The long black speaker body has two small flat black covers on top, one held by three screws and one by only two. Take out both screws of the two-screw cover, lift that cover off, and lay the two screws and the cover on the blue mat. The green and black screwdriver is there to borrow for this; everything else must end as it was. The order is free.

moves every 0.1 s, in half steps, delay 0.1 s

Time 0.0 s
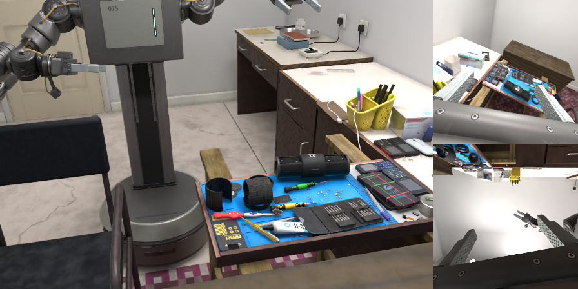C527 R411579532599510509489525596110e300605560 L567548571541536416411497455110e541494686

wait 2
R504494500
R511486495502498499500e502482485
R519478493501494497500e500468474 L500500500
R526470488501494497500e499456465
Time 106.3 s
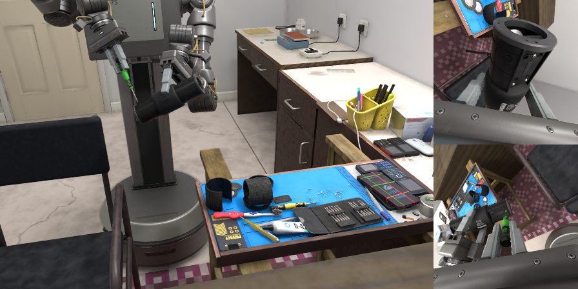C527 R428579522539582458417551524016e353484547 L463597509488564425464426443069e481627590

R498498504547602451500
R499500503550602452500e497504495
R499500503550602452500
R499500503549602450500
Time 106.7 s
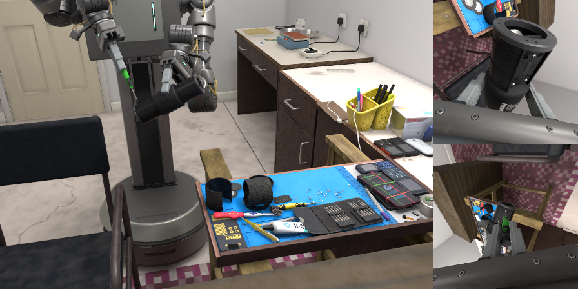C527 R428579523537584459473552581016e352484547 L463597509488564425464426443069e481627590

R500500504547604451500e494508494
R500502504548602453500
R502500503550602452500e492506495
R502500503549602450500
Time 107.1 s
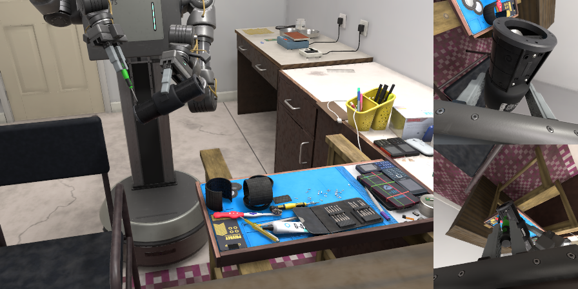C527 R428579523537585462547518586016e351486545 L463597509488565425464426443069e481627590

R501498502547602451500
R502498503549604450500
R503498501550602452500e490510495
R503498501550602452500
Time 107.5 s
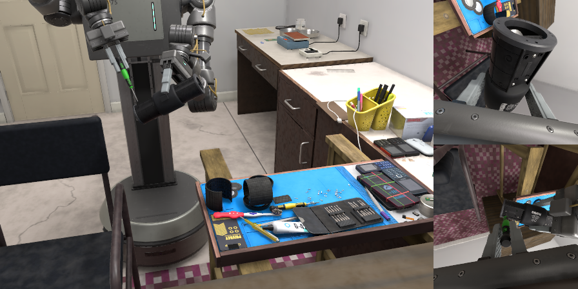C527 R428579524539584464590473534016e349488544 L463597509488564425464426443069e481627590

R502498499548602453500
R503498501548602453500e493508493
R502498499550602452500
R502498499549602450500
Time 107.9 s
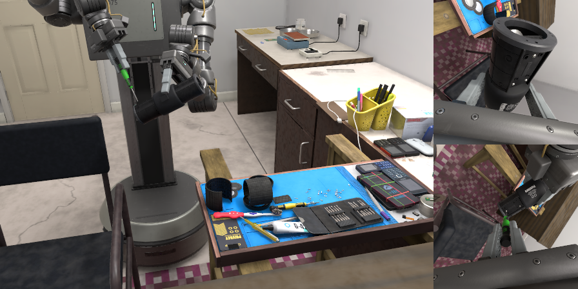C527 R429579524541584464573446459016e347490542 L463597509488565425464426443069e481627590

R500498500547604451500e498506497
R499498498550604452500
R499498498548602453500e503498501
R499498498549602450500
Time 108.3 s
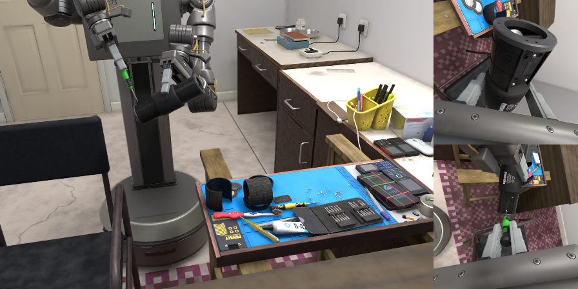C527 R429578523543582462508454411016e346491541 L463597509488565425464426443069e481627590

R499498498547602451500
R499498498546596454500e507498500
R506496498531564471500
R515492498513528487500
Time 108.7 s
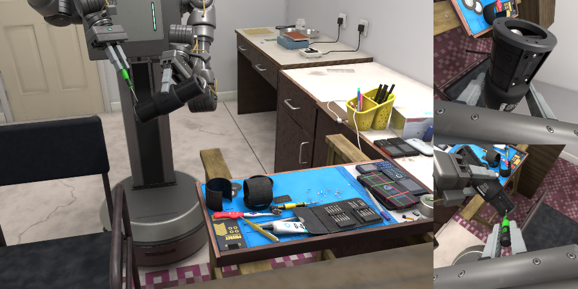C527 R429578523542581459438493422016e347492541 L463597509488565425464426443069e481627590

R527486494
R536480489
R537482488
R533488488
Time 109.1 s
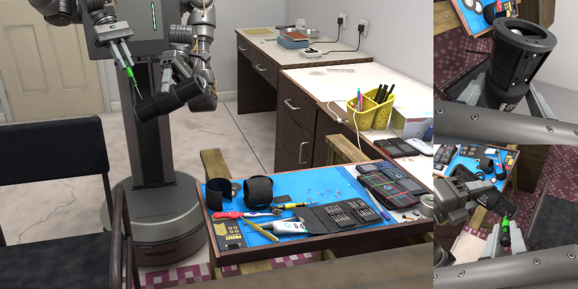C527 R433576521542581459429501430016e351490542 L463597509488565425464426443069e481627590

R522494493
R511498495
hold
R500500500
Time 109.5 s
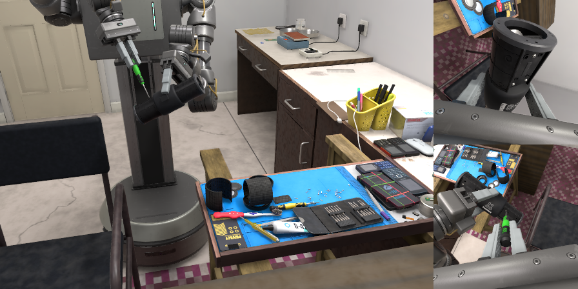C527 R438574520542581459429501430016e355490542 L463597509488565425464426443069e481627590

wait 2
R502502499
R502504496
R502506496
R500504500
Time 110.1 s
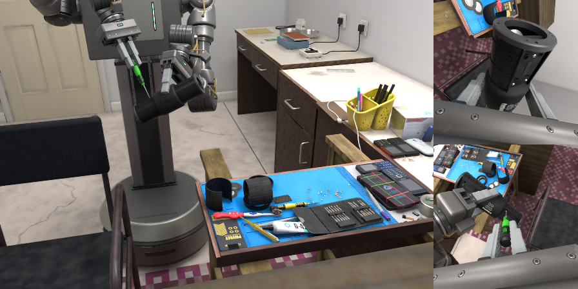C527 R438575519542581459429501430016e355491541 L463597509488565425464426443069e481627590

hold
R501498502
R499498503
R498500501
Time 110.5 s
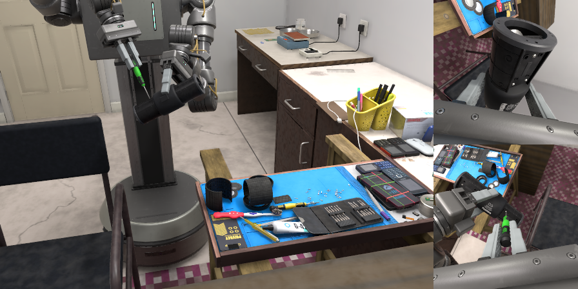C527 R439575519542581459429501430016e355491541 L463597509488565425464426443069e481627590

R499500503
R501500502
hold
R498500501
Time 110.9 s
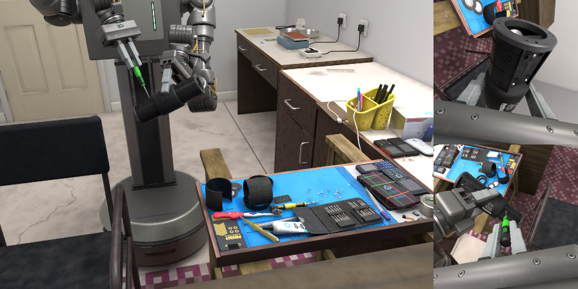C527 R439576519542581459429501430016e355491541 L463597509488565425464426443069e481627590

R498502501502500499500
R502502499
R502502499
hold
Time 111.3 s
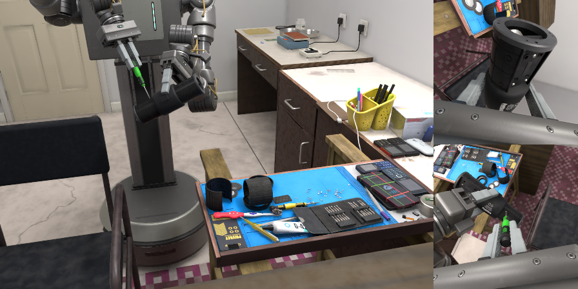C527 R439576519542581459429501430016e355492540 L463597509488565425464427443069e481627590

hold
hold
hold
R501502502481462519500e502494506
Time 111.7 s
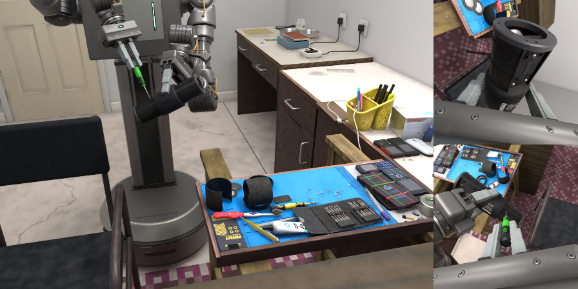C527 R439576519542581459429501430016e355492540 L464597509488565425464427443069e482627590

R503502501464422537500
R504504502452400547500e502490506
R503504501452398547500
R502504503451398550500
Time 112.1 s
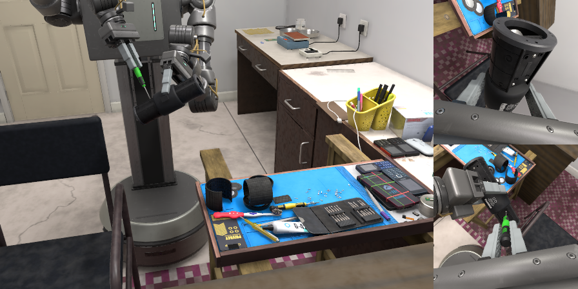C527 R439576519543581460465475410016e355491542 L464597508489565425464427443069e482627590

R502504503453398549500e506490510
R502504503451396550500
R499504503450396548500
R499504503452398547500e512486511
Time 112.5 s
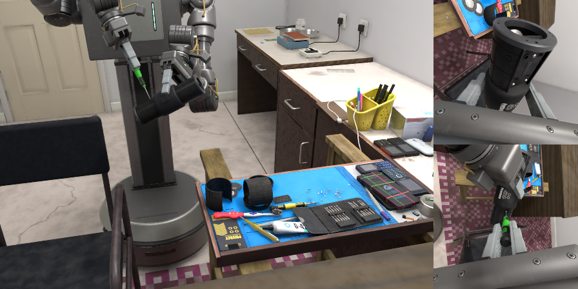C527 R439576519542583463539446425016e356488544 L464597508489565425463427442069e482627590

R498504501453398549500
R498504501453396549500
R498504501453396549500e517484515
R498504501451398550500
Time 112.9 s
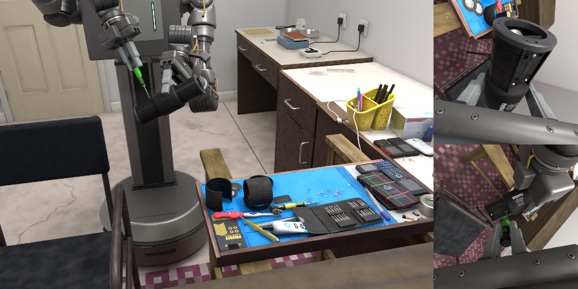C527 R439577520540584464588454490016e358485546 L464597508489565425463427443069e482627590

R498504501450398548500
R498504501453398549500e520486516
R497504499453396549500
R499504498451396550500
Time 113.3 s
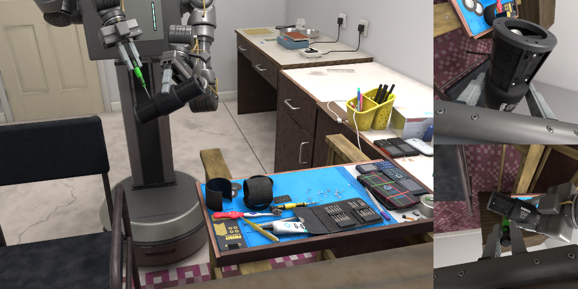C527 R438577520538585463579492561016e361481549 L464597508489565425463427442069e482627590

R499504498451398550500e520486516
R499502498451398550500e512498504
R499502498451398550500
R501502497453398549500
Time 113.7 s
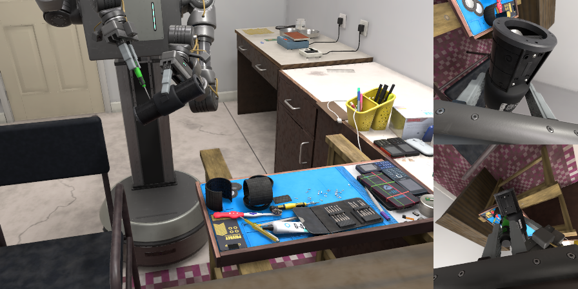C527 R438577519537584460517536592016e364479552 L464597508489565425463427443069e482627590

R500502496453398549500
R501502497451396550500e497508492
R502502499451396550500
R502502499451398550500
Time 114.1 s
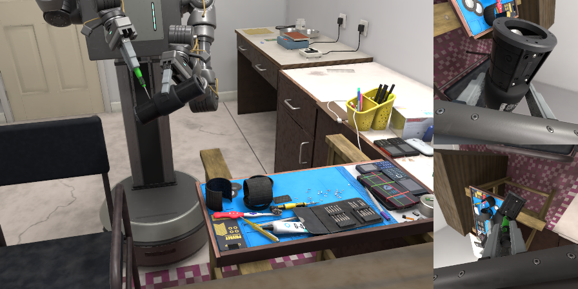C527 R438576519538583458445556561016e364479553 L464597508489565425464427442069e482627590

R502502499451398550500
R503502501453398549500
R503502501455404545500e505494508
R503502501470436531500
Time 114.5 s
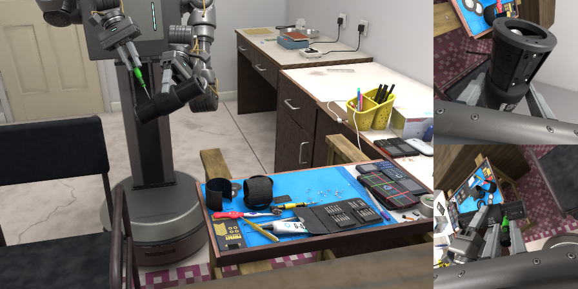C527 R438576519540581457409540491016e364479553 L464597508489565425463427443069e482627590

hold
R502502499498494504500
hold
hold
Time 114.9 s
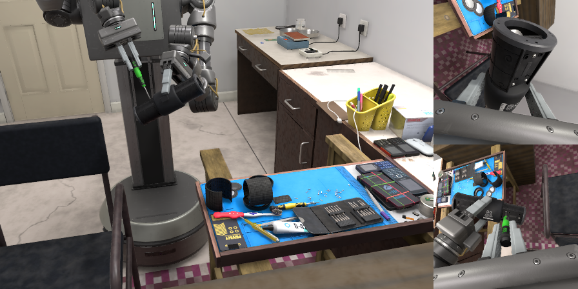C527 R439576519541581458411524460016e365477554 L464597508489565425463427443069e482627590

R500504500
R499500503
R496492505
R494490506511520491500
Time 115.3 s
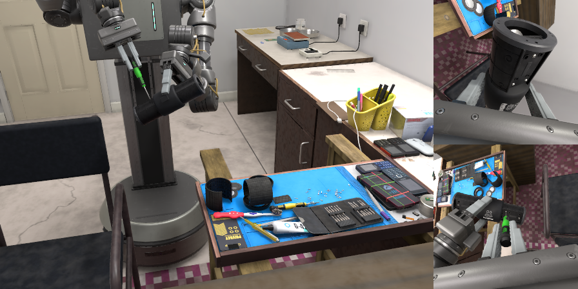C527 R439576519541581458412524460016e364477554 L464597508489565425463427443069e482627590

R493492504528558473500
R495496503542588459500
R497500502548600453500e497506492
R498500501547602451500
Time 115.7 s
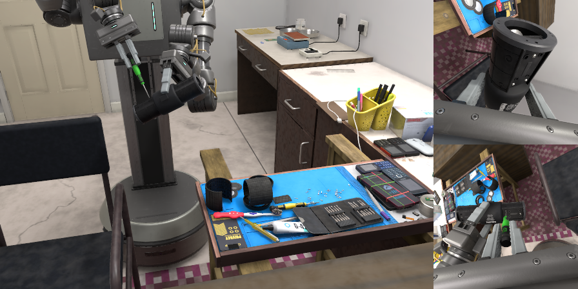C527 R437575519539582458409541495016e363477554 L463597509488564424464426443069e481627590

R498500501547604451500
R498500504547604451500e495510489
R499502503549602450500
R499502503549602450500e492510488
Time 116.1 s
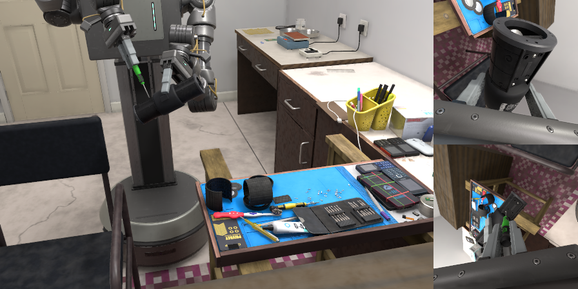C527 R437575520537583458448556564016e362479552 L463597509488564424464426443069e481627590

R499500503549602450500
R500500504550602452500
R500500504550602452500
R501500502548604453500e490514488
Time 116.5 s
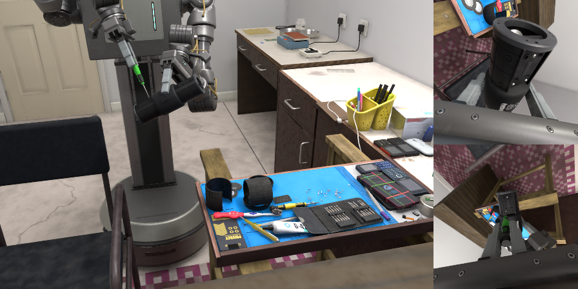C527 R437575520537584461521533592016e360482549 L463597509488564425464426443069e481627590

R502500503547604451500
R502498503547602451500e488514489
R502498503549602450500
R501500502550600452500
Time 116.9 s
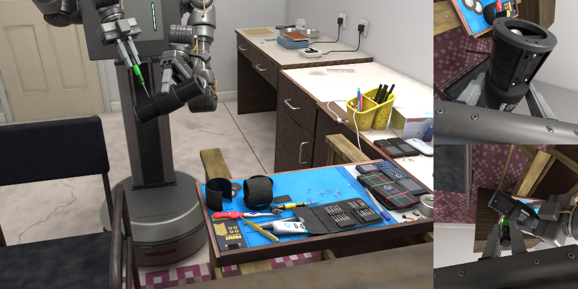C527 R438575521538585463581489558016e358485546 L463597509488565425464426443069e481627590

R503498501550602452500e489516486
R503498501548602453500
R503496501548602453500
R503498501547602451500e491516489
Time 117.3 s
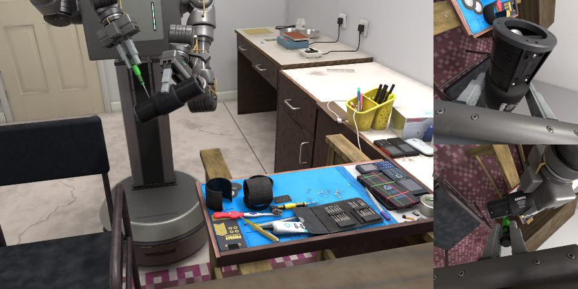C527 R438575520541584464587452486016e355488543 L463597508488565425464426443069e481627590

R502498499547602451500
R501498497548600453500
R502500499550600452500e496512490
R501500497550602452500
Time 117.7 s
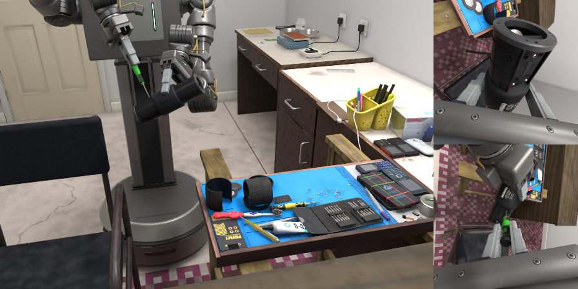C527 R438575520543582463536447423016e353492541 L463597509488565425464426443069e481627590

R499500498547602451500
R499498498549604450500e501510494
R497500499549604450500
R499498498539582461500
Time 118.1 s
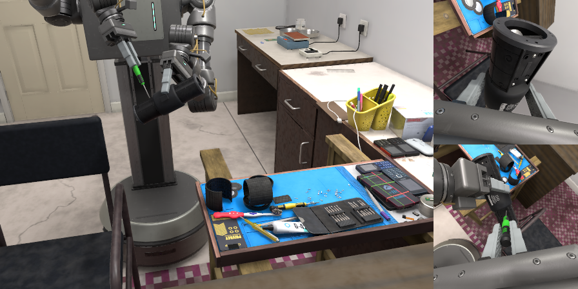C527 R438575520543581460461477411016e353494539 L463597509488565425464426443069e481627590

R500500500522544479500
hold
hold
R498498501
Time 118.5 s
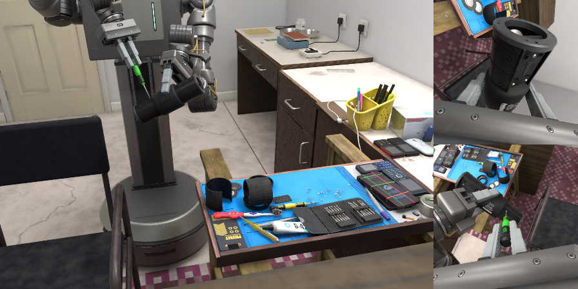C527 R438575519542581459429501429016e353495538 L463597509488565425464426443069e481627590

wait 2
R502502499
R504504495500502500500
R502504496
R497502499
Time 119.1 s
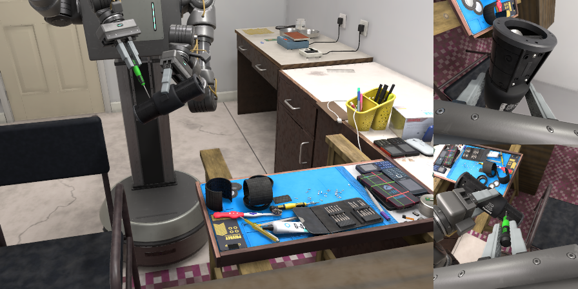C527 R439575519542581459429501430016e354495538 L463597509488565425464426443069e481627590

R498502501
R501500502
R501500502
R499500503
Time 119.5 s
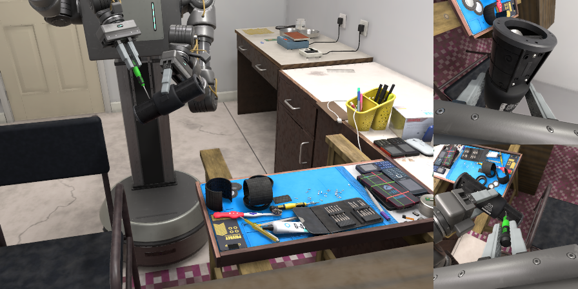C527 R438575519542581459429501430016e354495538 L463597509488565425464427443069e482627590

R499500503
R501500502
R501500502
R499502503
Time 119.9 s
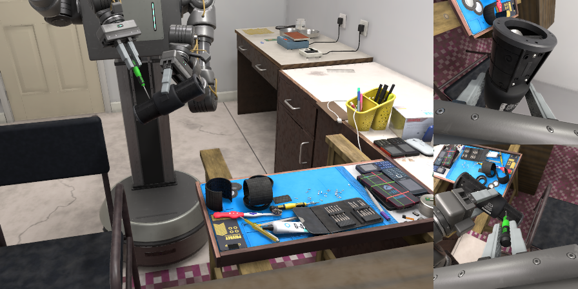C527 R438575519542581459429501430016e354495538 L463597509488565425464427443069e481627590

R500502500
R501502497
hold
R502502499
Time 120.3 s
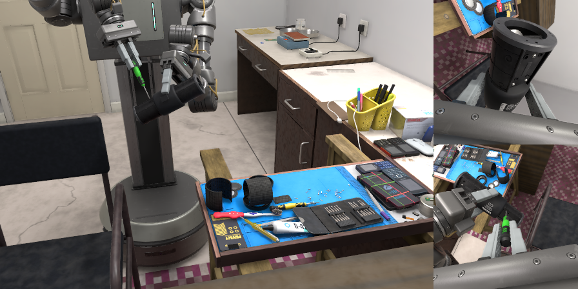C527 R438576519542581459429501430016e354496538 L464597508489565425464427443069e482627590

hold
hold
hold
R502498499
R502496499
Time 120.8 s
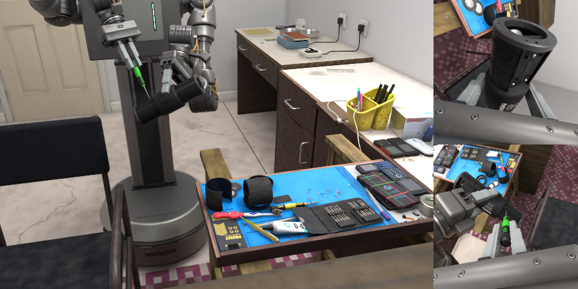C527 R439576519542581459429501430016e354496538 L464597508489565425464427443069e482627590

R500496500
R498500501
hold
R501498502
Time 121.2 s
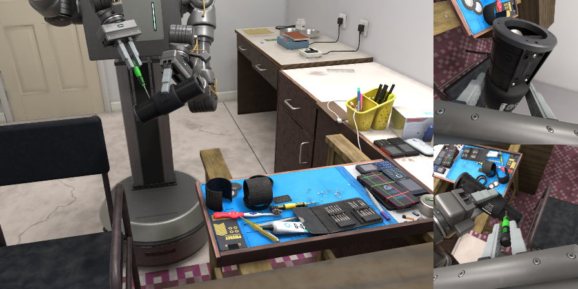C527 R439575519542581459429501430016e354496538 L463597509488564424464426443069e481627590

R500498500
R498500501
R501500502
hold
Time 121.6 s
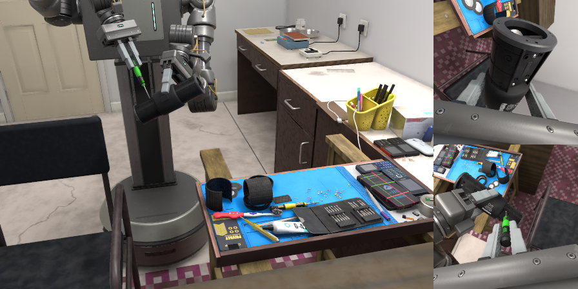C527 R439575519542581459429501430016e354496538 L463597509488564424464426443069e481627590

hold
R498500501
R500502500
hold
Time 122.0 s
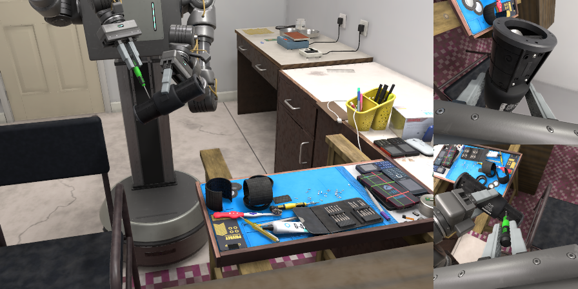C527 R439575519542581459429501430016e354496538 L464597509488565425464426443069e481627590

R502502499
R502500499
hold
R500500500
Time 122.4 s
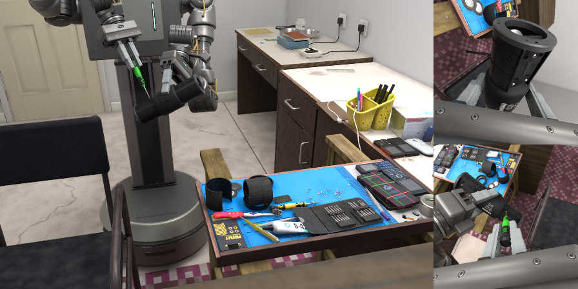C527 R439576519542581459429501430016e354496538 L464597508489565425464427443069e482627590

hold
R500502500489478509500e500494504
R503502501472442527500
R504502502458412541500
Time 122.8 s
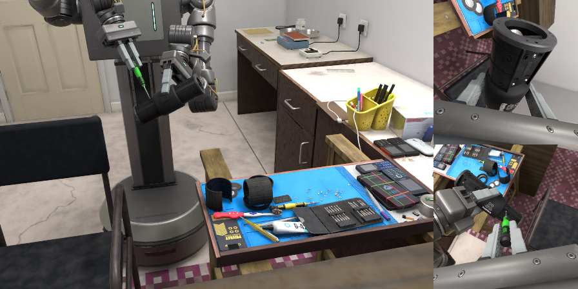C527 R439576519542581460436495424016e354495538 L464597508489565425464427443069e482627590

R504502502452400547500e503490505
R501504502450398548500
R501502502450396548500
R502504503450396548500e506488510
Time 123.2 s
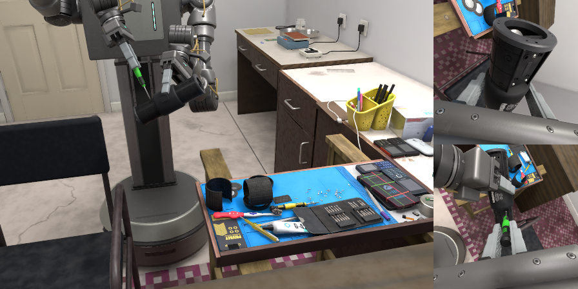C527 R439576519543582462502457410016e354493539 L464597508489565425464427442069e482626590

R501504502450398548500
R499502503450398548500
R499502503451398550500e512484511
R498502501451398550500
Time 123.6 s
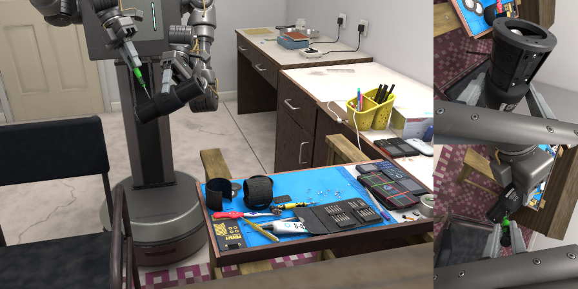C527 R439576519542583464570445454016e355491541 L464597508489565425464427443069e482627590

R498504501451398550500e517480515
R498504501450396548500
R498504501450398548500
R499502498451398550500e520480516
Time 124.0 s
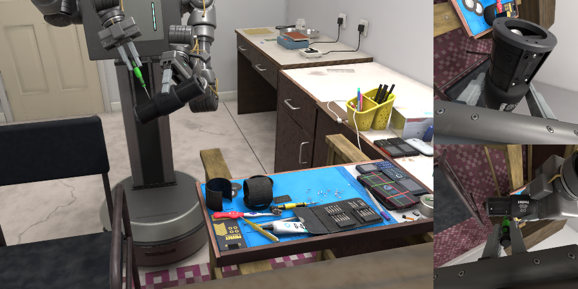C527 R439577520539584463591470528016e357487544 L464597508489565425463427442069e482627590

R499502498451398550500
R499502498451398550500e519480519
R499502498451398550500
R498502497451396550500
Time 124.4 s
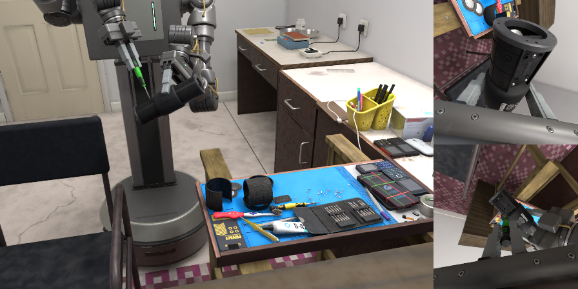C527 R438577519537584462553515584016e360484547 L464597508489565425464427442069e482627590

R498500497451396550500e515484516
R500500496451398550500
R501500497451398550500
R502502499451398550500e514488515
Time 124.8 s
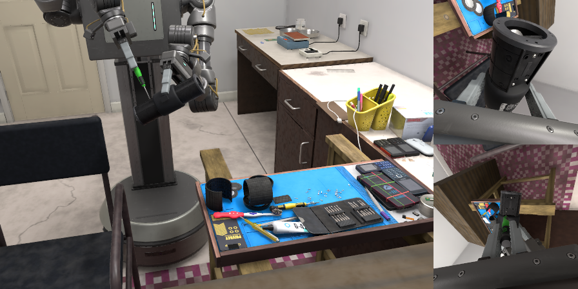C527 R438576519537584459479550584016e363480551 L464597508489565424464427443069e482627590

R501502497450398548500
R502500499450398548500e498504497
R503500498451398550500
R503500498451398550500
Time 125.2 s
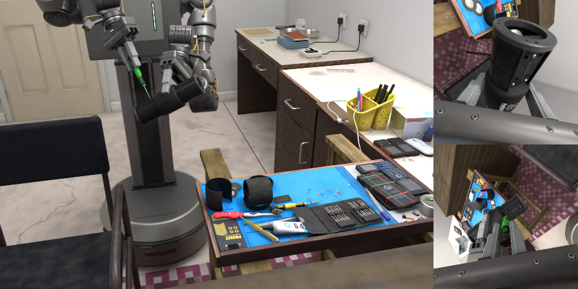C527 R438576519539582458420553528016e363479552 L464597508489565424464427443069e482627590

R503500498451398550500
R503500501459418540500
R503500501478456521500
R502502499
